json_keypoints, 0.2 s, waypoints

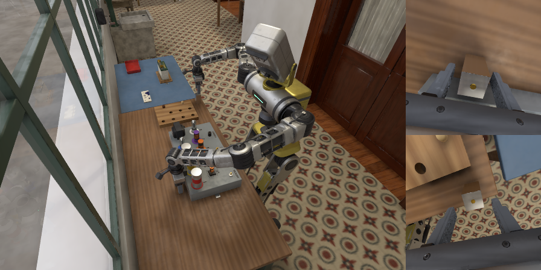R 199 -574 109, 0 0 -100, -19 -98 0, 59. L 562 89 48, 0 0 -100, -7 -100 0, 60. Base. Camera 697 768 1020, -27 -68 -69, -92 38 -2
{"right": {"points": [199.6, -573.5, 228.9, 206.9, -534.9, 108.8, 191.9, -612.9, 109.1]}, "left": {"points": [562.3, 88.4, 168.4, 559.7, 48.9, 48.3, 565.0, 128.4, 48.4]}, "base": [0.0, 0.0, 0.000]}

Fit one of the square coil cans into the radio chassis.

{"left": {"points": [562.2, 88.5, 168.3, 561.0, 68.8, 48.3, 563.6, 108.4, 48.4]}}
